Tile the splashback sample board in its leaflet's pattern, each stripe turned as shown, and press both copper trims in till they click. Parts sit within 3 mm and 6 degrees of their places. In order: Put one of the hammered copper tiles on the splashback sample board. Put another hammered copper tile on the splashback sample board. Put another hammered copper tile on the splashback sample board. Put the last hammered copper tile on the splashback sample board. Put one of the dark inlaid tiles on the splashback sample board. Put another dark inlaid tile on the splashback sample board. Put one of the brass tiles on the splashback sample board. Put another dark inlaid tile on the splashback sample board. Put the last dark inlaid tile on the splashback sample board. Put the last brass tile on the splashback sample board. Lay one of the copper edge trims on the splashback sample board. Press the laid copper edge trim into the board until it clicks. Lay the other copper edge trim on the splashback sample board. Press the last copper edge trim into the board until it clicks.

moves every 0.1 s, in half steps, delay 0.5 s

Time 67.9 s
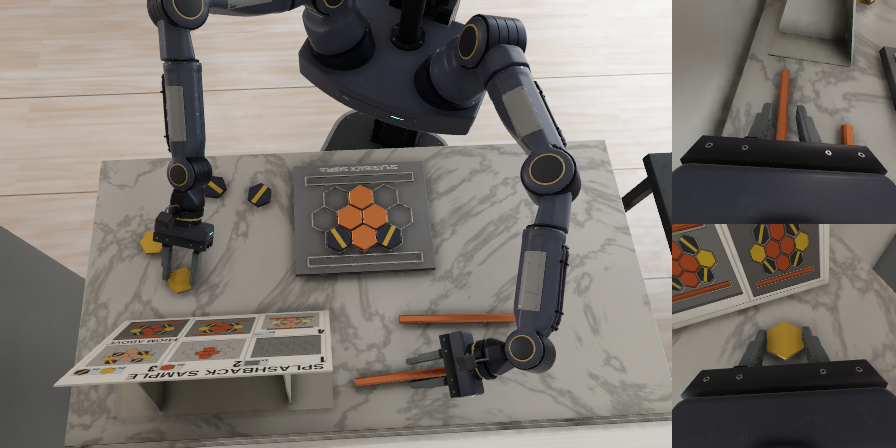C568 R420770329484560422402500519049e427692441 L538762282422562490487500599033e600715364

R571442536500492500500
R591466545500490500500
R601484549500490500500
R606494547500490500500
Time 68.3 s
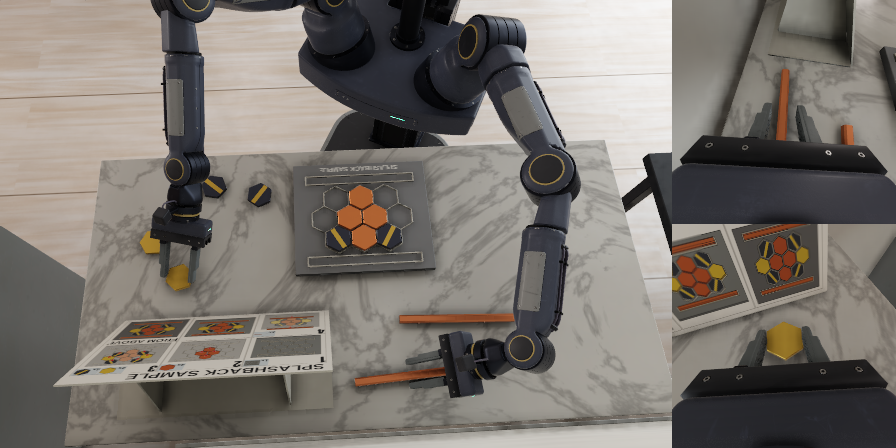C568 R420765329485560422402500519048e431685440 L538763282422562490487500599033e600715364

R606498547500490500500
R606500547498488499500
R604498547498488499500
R603500548501490498500
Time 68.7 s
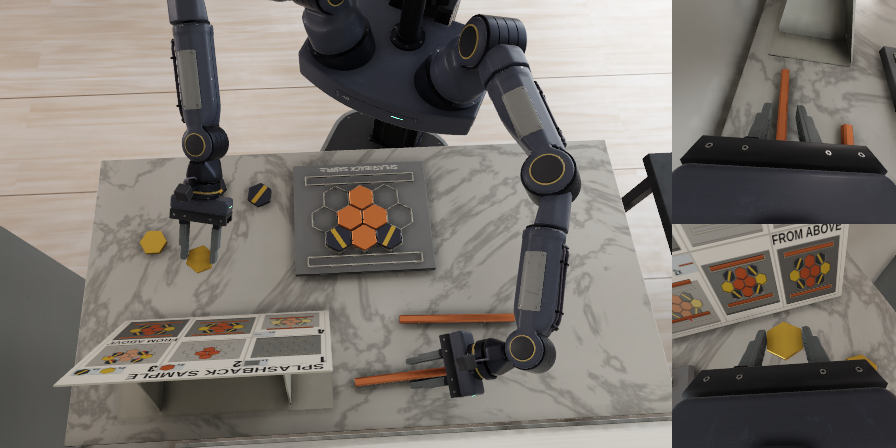C568 R436753337489560421401500513049e435674447 L538762282422562490487500599033e600715364

R603500548500490500500
R605502549500490500500
R604504547500490500500
R595514542500492500500
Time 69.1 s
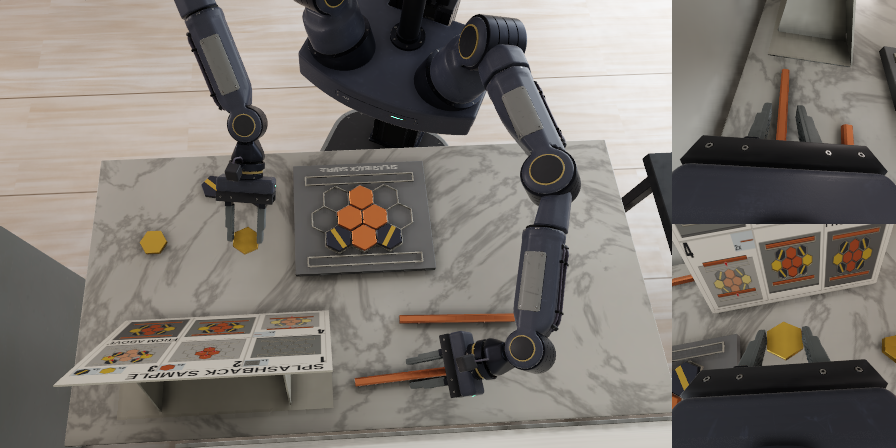C568 R456752345495560420400500506049e431674452 L538762282422562490487500599033e600715364

R580528538500494500500
R552540526500496500500
R527544514
R508528506
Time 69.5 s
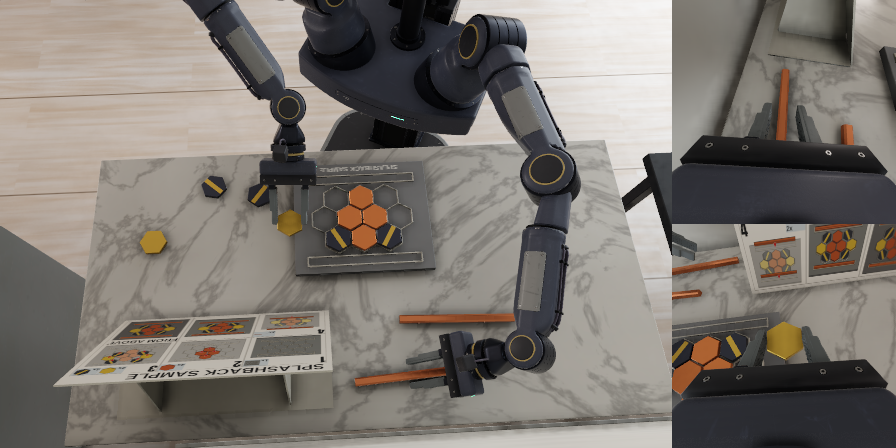C568 R481753357501560420400500498049e433674450 L538762282422562490487500599033e600715364

hold
hold
hold
hold
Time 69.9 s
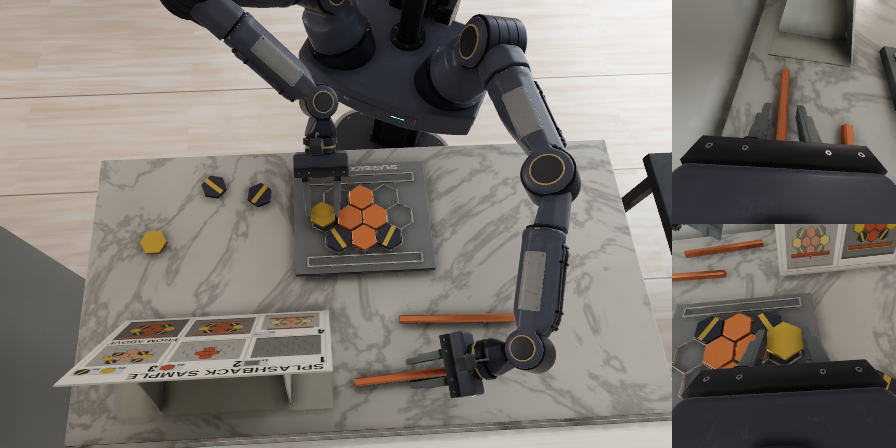C568 R496759363504560420400500494049e435679441 L538763282422562490487500599033e600715364

hold
R497498501
R496498500
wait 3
R500504504
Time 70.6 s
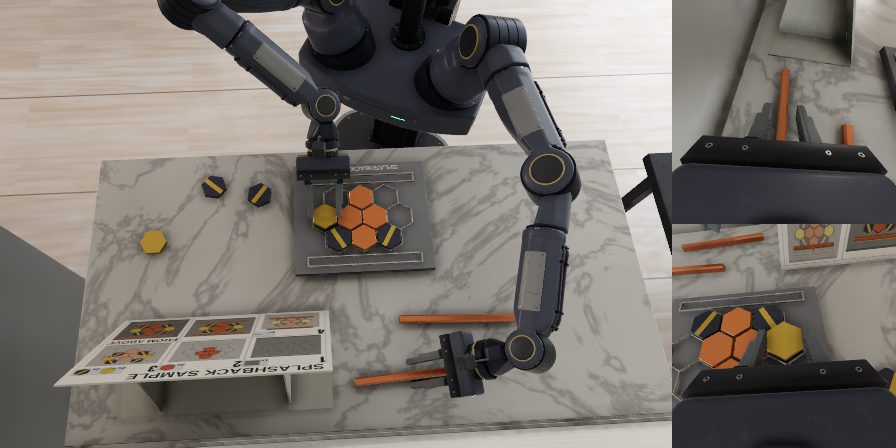C568 R496762363504560420400500494049e435683438 L538763282422562490487500599033e600715364

R500508504500498500500
R500510504
R498510504
R500508504
R499506502500500500510
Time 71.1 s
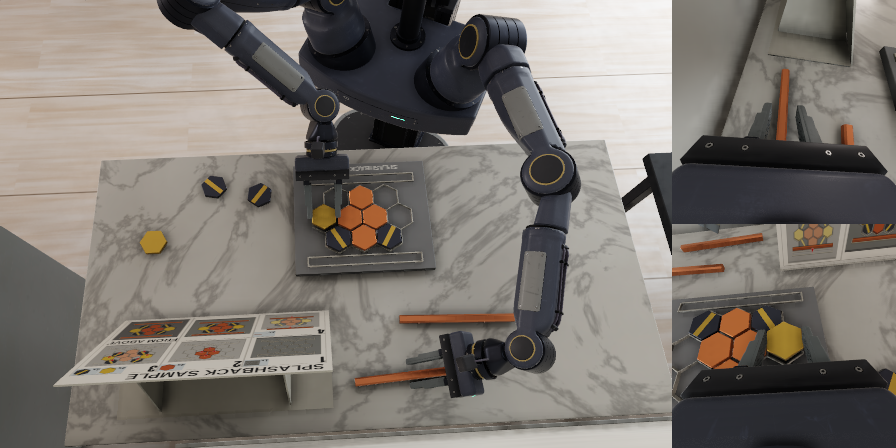C568 R496762363504560420400500494049e435683438 L538763282422562490487500599033e600715364

hold
hold
hold
hold
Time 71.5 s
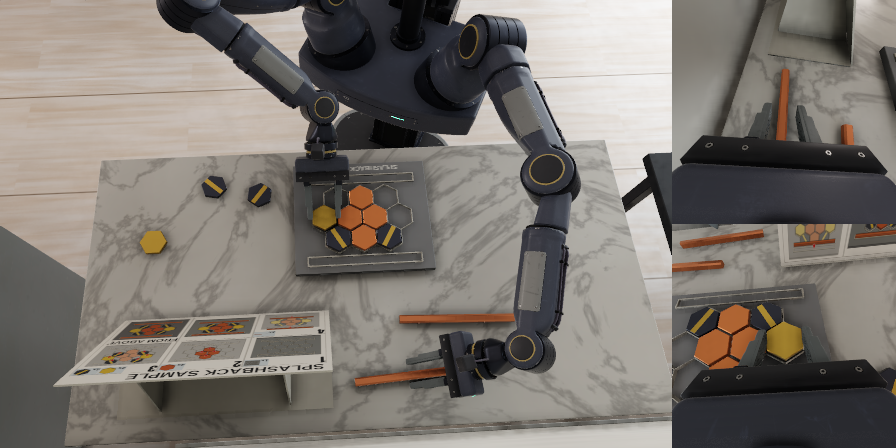C568 R496764363505560420400500493049e434685438 L538763282422562490487500599033e600715364

hold
hold
R503498503
hold
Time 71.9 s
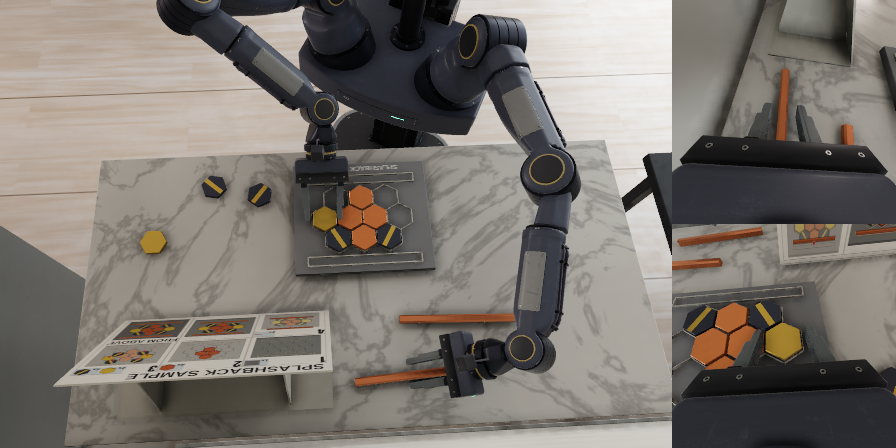C568 R495765363505560420400500494059e434685437 L538763282422562490487500599033e600715364

hold
R503486503
R498474505501500498508
R479462513501502498500
R457462522503504499500
R432472535504506500500e480458574
R412484544506508501500e477462586
R403494551508510501500e480464590
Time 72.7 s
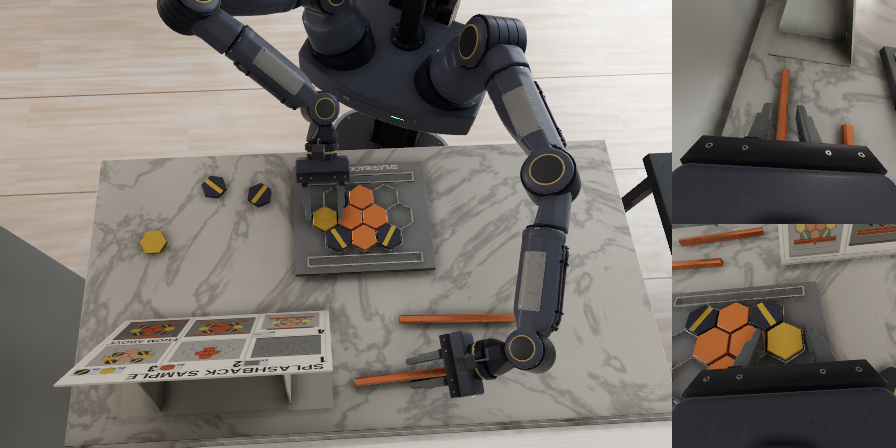C568 R496764363505560420400500493059e434685437 L538763282422562490487500599033e600715364

R404500549509510500500e488466585
R409508547507510499500e493474576
R419514543506508501500e495484559
R445524530504506500500
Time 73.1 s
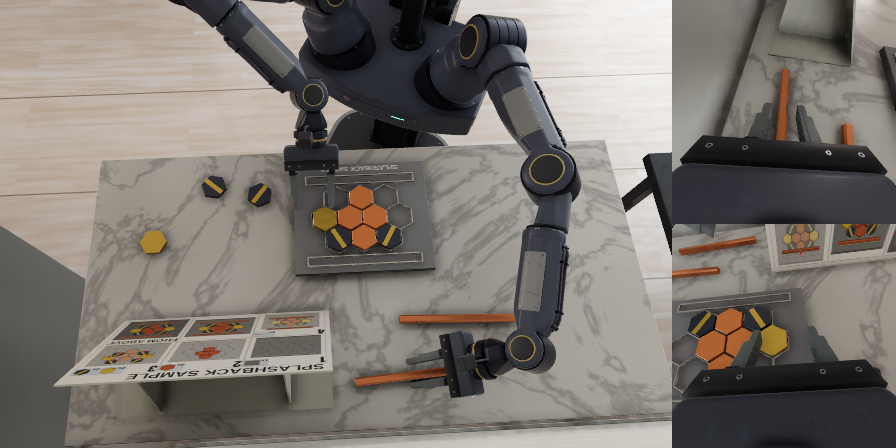C568 R488757368503562422400500496067e432676449 L538763282422562490487500599033e600715364

R466530518
R485522509502502501500
hold
hold
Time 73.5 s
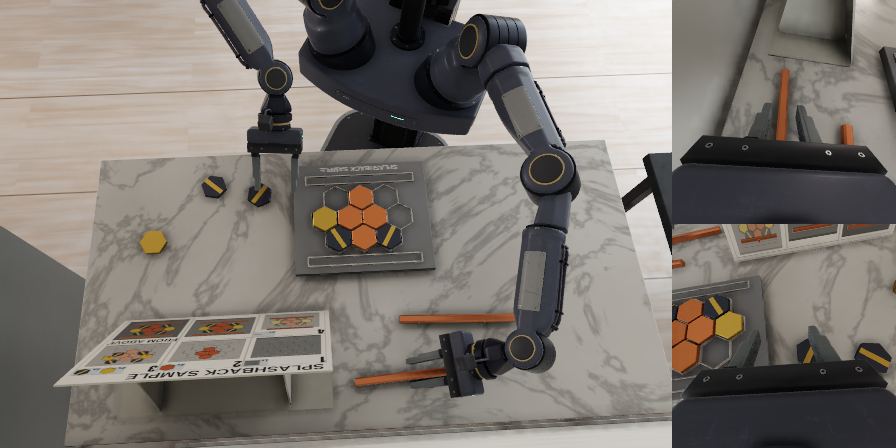C568 R467757378498566425400500503067e429668467 L538762282422562490487500599033e600715364

hold
R498516495
R498534490
R498538490
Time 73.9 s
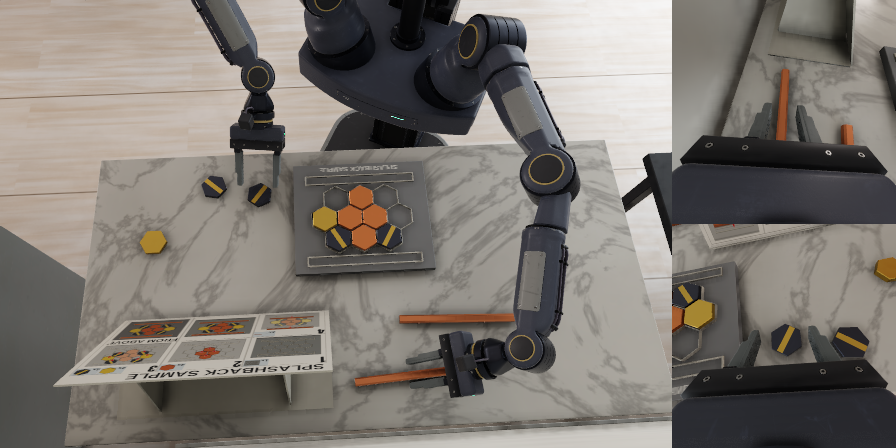C568 R459763382496568427400500506067e426671472 L538763282422562490487500599033e600715364

R496526494500500500475
R499514497
R500506500
hold
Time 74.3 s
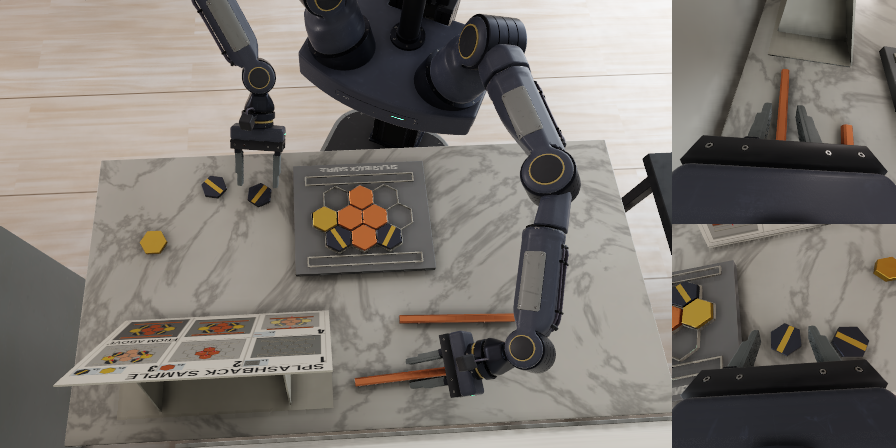C568 R459764381495568427400500506067e425672471 L538762282422562490487500599033e600715364

R501500503
hold
hold
hold
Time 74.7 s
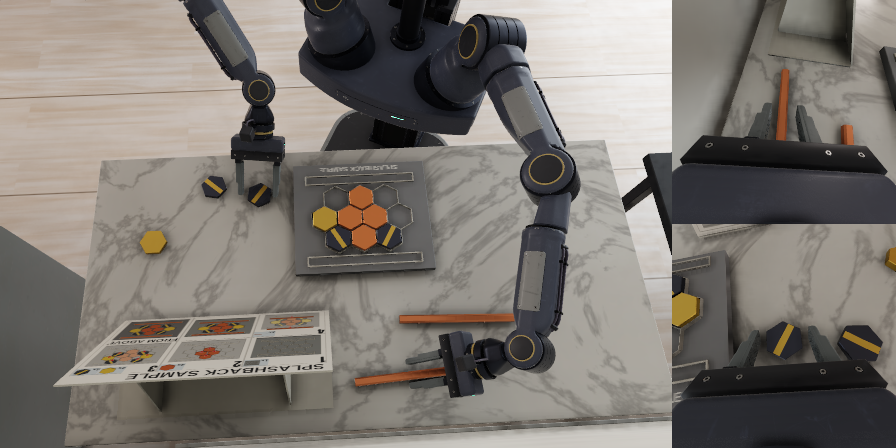C568 R458770379496568427400500506067e421679467 L538762282422562490487500599033e600715364

hold
R501488503500500500490
R501472503
R506450501500498500500
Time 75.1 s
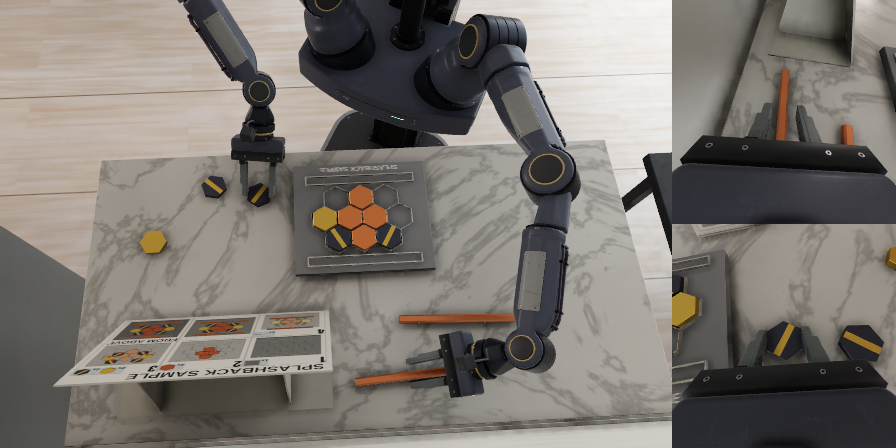C568 R458770379495568427400500506049e421679467 L538762282422562490487500599033e600715364

R518436499500496500500
R545438498500494500500
R575450494498492499500
R594468491497492501500
R600486492500494500500
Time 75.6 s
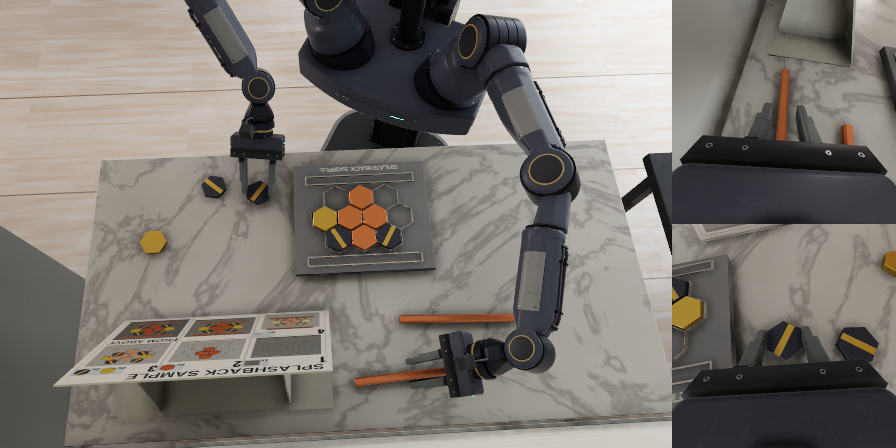C568 R458767379496568427400500506049e423676468 L538763282422562490487500599033e600715364

R606496493500492500500
R602502493500492500500
R595512494500492500500
R584522494500494500500
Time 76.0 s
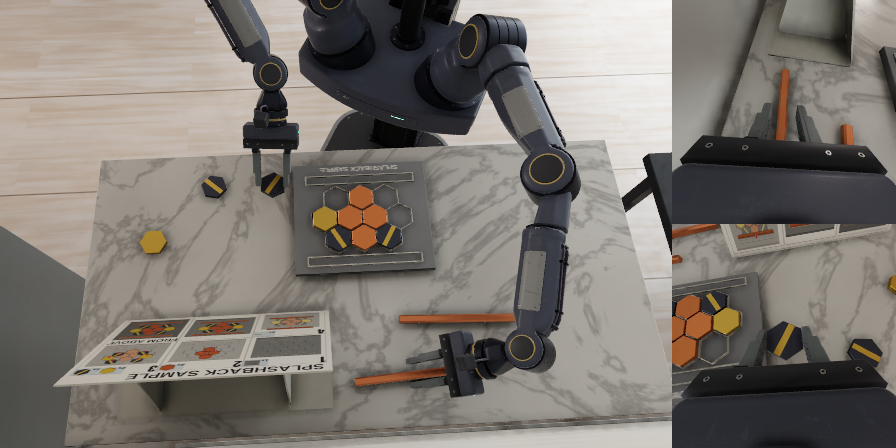C568 R470755378499568427400500502049e432665468 L538762282422562490487500599033e600715364

R552532497
R528536501
R510522502
hold
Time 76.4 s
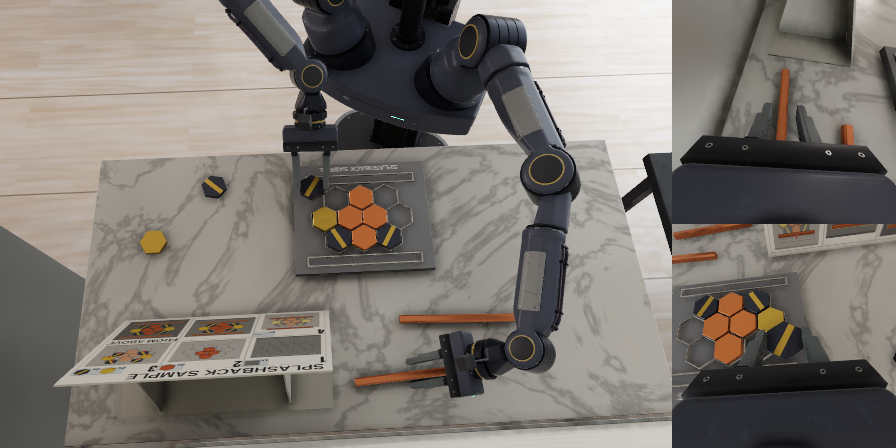C568 R492755376503568427400500496049e437666455 L538763282422562490487500599033e600715364

R499500502
hold
hold
R498504504
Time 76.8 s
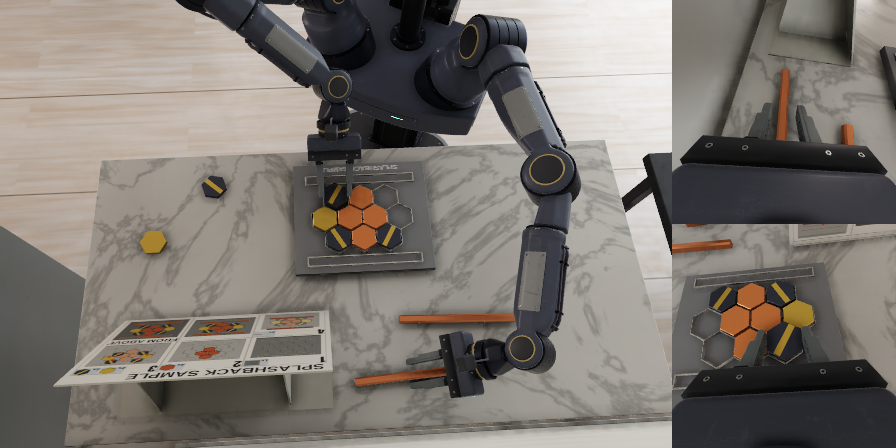C568 R502761375504568427400500494049e441673440 L538763282422562490487500599033e600715364

R498508504
R499510502
R499510502
R499508502
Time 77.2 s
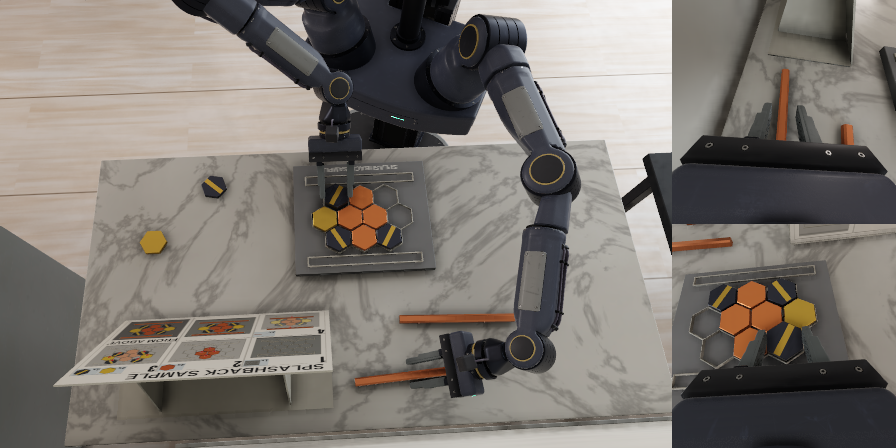C568 R502762375504568427400500494049e441675439 L538762282422562490487500599033e600715364

R499504502500500500510
R501502503
hold
hold
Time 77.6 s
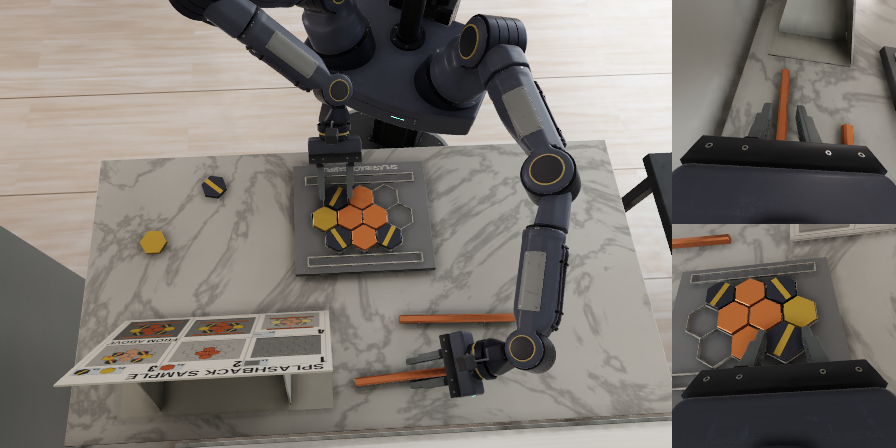C568 R502764375504568427400500494049e441676438 L538763282422562490487500599033e600715364

hold
hold
R503498503
hold
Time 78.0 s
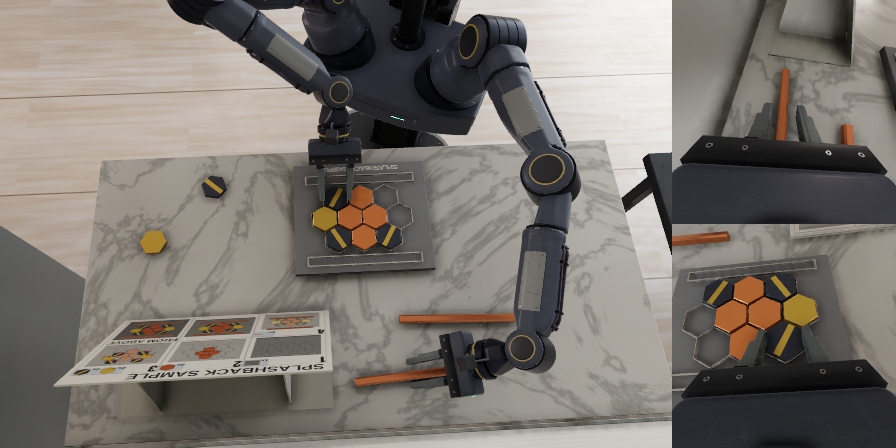C568 R502765375504568427400500494049e440678437 L538763282422562490487500599033e600715364

hold
R503486503
R498472504498498499509
R482460505498498499500
R461458509500496500500
R433466512500492500500
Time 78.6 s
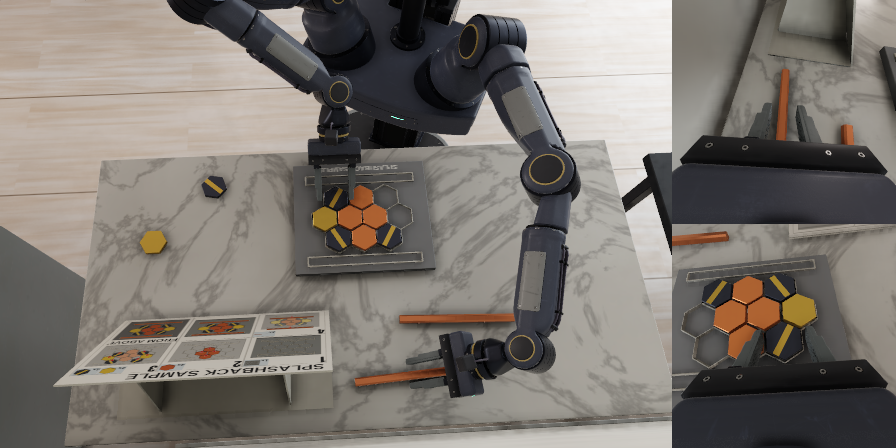C568 R502765375504568427400499495058e440678437 L538763282422562490487500599033e600715364

R409478516500488500500
R400490519498486499500
R399496520498486499500
R397500520500486500500
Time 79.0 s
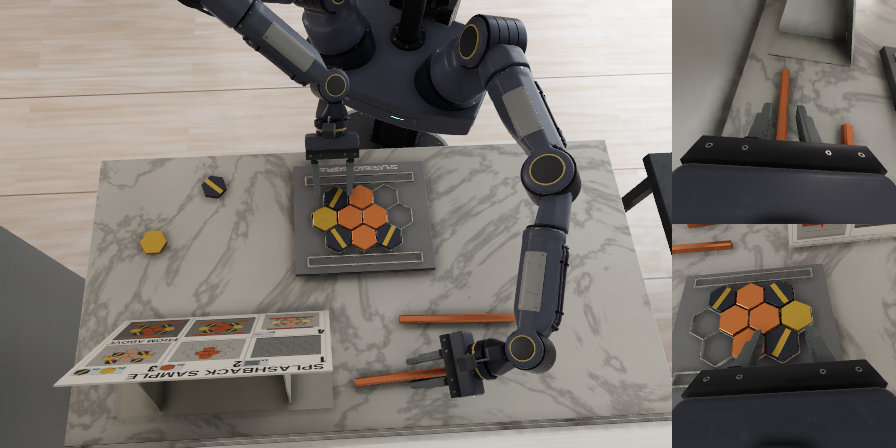C568 R501761376505568427400500493059e440673441 L538763282422562490487500599033e600715364

R398498518500486500500
R398498518498486499500
R400500519498486499500
R400502519500488500500
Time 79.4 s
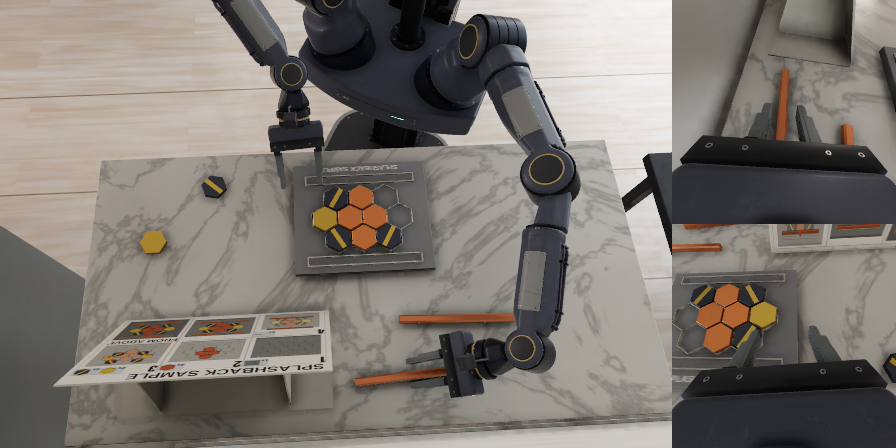C568 R481756379511568427401500484067e434665462 L538762282422562490487500599033e600715364

R402504518500488500500
R409510516500488500500
R420518517498490499500
R447528511498494499500
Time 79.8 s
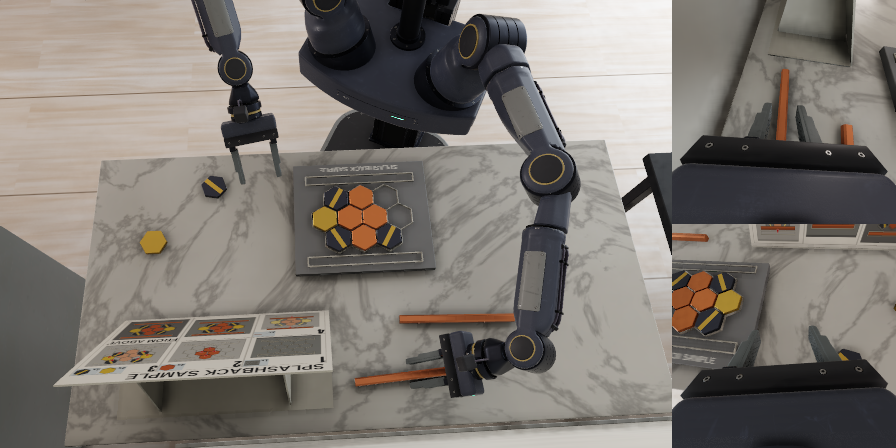C568 R459755382519567428403500474067e431663479 L538762282422562490487500599033e600715364

R471534507500496500500
R490522502
hold
hold
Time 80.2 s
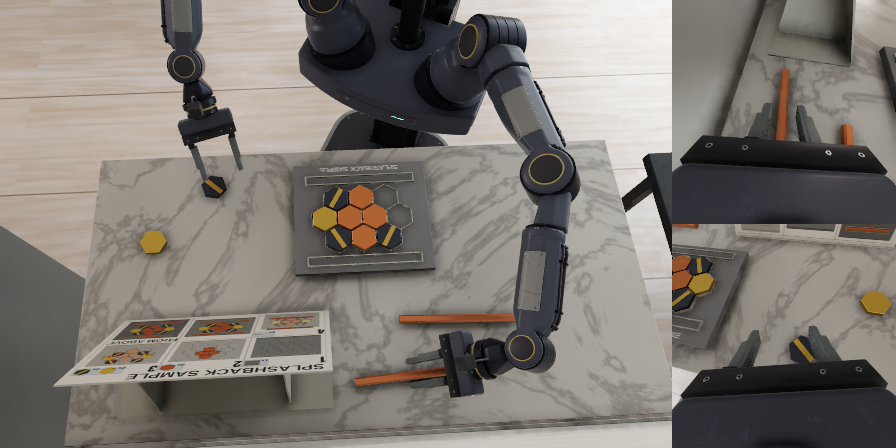C568 R441757385525567430406500466067e429665485 L538762282422562490487500599033e600715364

hold
R502518496
R502534490500498500500
R500536489
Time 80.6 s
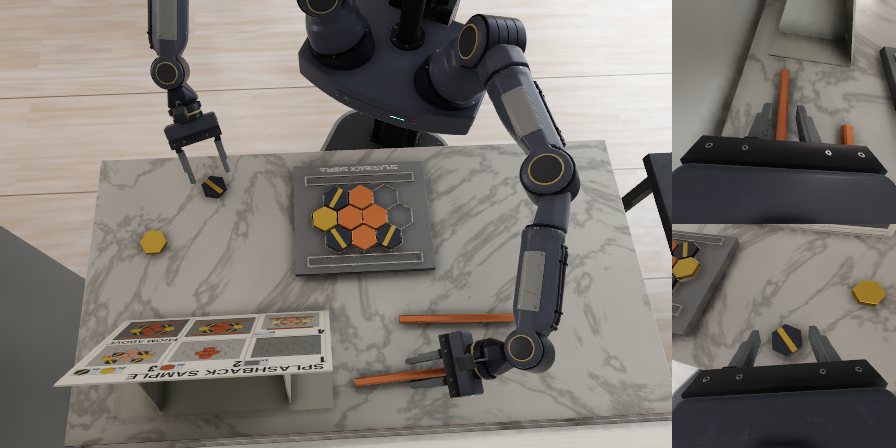C568 R433763387528567431407500463067e424671485 L538763282422562490487500599033e600715364

R501526492500500500474
R502516496
hold
R501500503
hold
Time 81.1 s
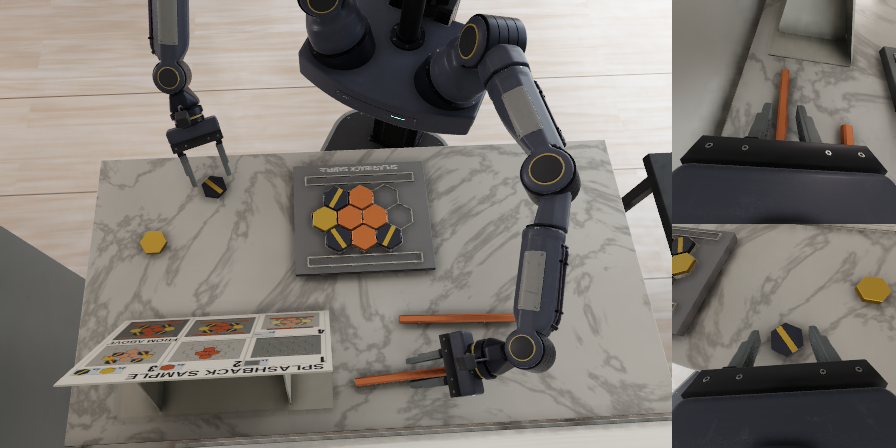C568 R433767386528567431407500462067e422674483 L538762282422562490487500599033e600715364

hold
hold
hold
R499500502500500500490
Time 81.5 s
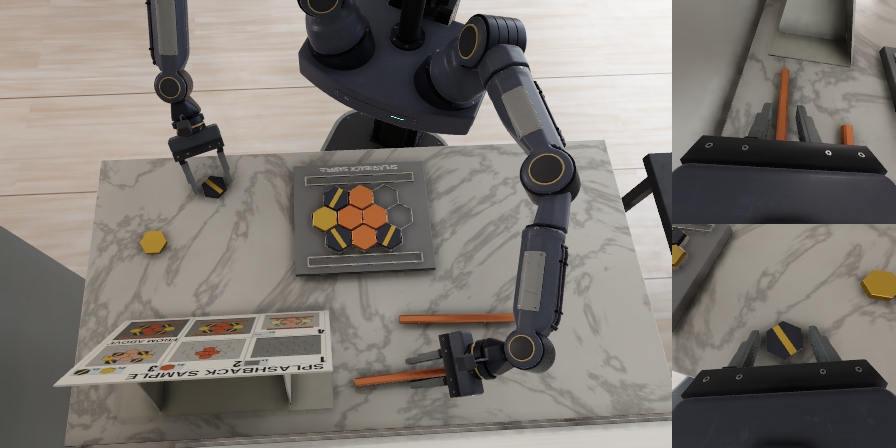C568 R433771384528567431407500462062e420677482 L538762282422562490487500599033e600715364

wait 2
R501486503
R501470503
R506448501
R513434499500502500500
R538430497500506500500
R567440497498508499500
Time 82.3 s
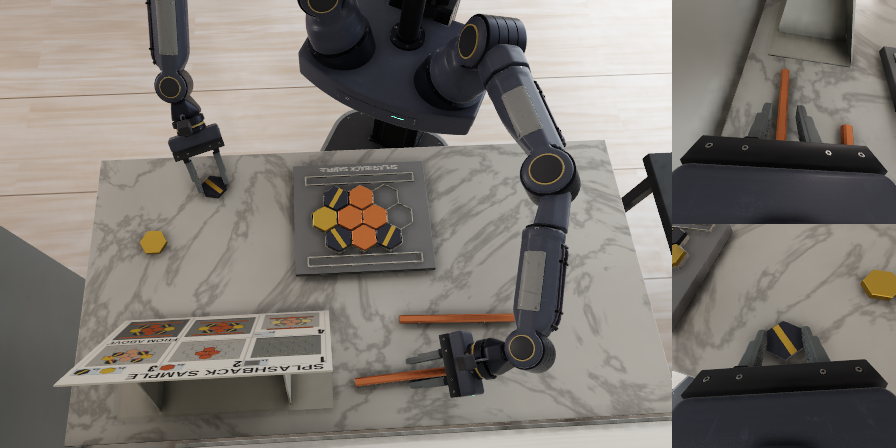C568 R433771384528567431407500462049e420677482 L538762282422562490487500599033e600715364

R588460495498508499500
R601476495500510500500
R606490493500510500500
R604496494500510500500
